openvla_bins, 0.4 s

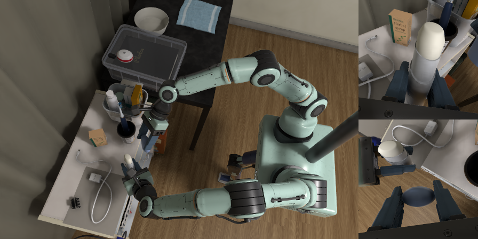R -128 81 941, -43 77 47, -51 -63 59, 48. L -189 172 958, -47 -45 75, 87 -37 33, 32. Camera 1068, 8 -44 -89

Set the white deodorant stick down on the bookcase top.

79 165 168 160 129 160 104 86 131 127 141 118 117 59
